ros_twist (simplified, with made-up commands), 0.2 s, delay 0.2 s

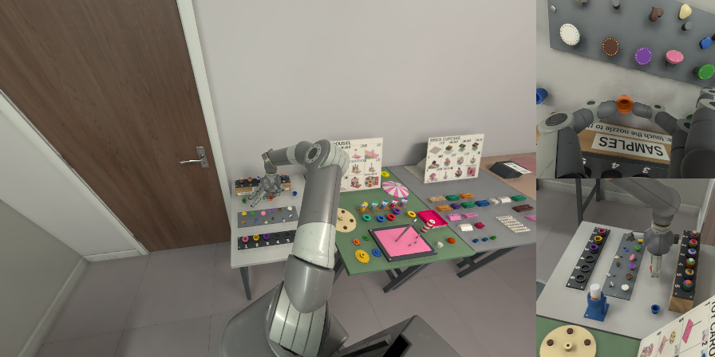R 617 -295 43, 0 1 -100, 22 97 1, 21, tips 0 -25 158, 30 119 162, 0 19 160, -30 116 164. Camera 12 110 826, 63 -41 -66, -54 -84 0

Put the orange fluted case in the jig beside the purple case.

twist: {linear: {x: -0.211, y: 0.106, z: 0.007}, angular: {x: -0.02, y: -0.03, z: 0.35}}
gripper: {position: 0.006}
thumb: {thumb_x: 0.000, thumb_y: 0.000, thumb_z: 0.000}
index: {index_x: 0.000, index_y: -0.017, index_z: 0.010}
middle: {middle_x: 0.000, middle_y: 0.000, middle_z: 0.000}
ring: {ring_x: 0.000, ring_y: 0.000, ring_z: 0.000}
